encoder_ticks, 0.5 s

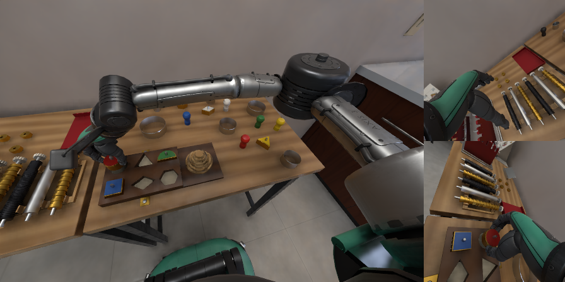R joints 101 14 -92 104 68 -56 36, 430 163 59, 0 0 -100, 49 87 0, 39, tips 15 20 124, 24 74 125, 6 75 125, -10 42 56, -22 42 51. L joints 115 105 -74 113 93 -81 9, 417 473 227, 0 0 -100, -100 0 0, 96, tips 15 12 123, 21 -106 124, 4 -106 125, -13 -107 122, -28 -104 102. Torso joints 179. Base. Camera 171 -22 397, 60 -21 -77, -26 -96 6
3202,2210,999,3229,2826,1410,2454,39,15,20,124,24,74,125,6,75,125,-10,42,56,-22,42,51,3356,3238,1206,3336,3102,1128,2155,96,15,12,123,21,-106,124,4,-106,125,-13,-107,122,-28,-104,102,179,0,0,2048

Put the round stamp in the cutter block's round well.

3188,2209,989,3228,2803,1420,2461,25,17,33,122,24,67,124,6,68,124,-10,43,56,-21,42,51,3356,3238,1206,3336,3102,1128,2155,96,15,12,123,21,-106,124,4,-106,125,-13,-107,122,-28,-104,102,179,0,0,2048
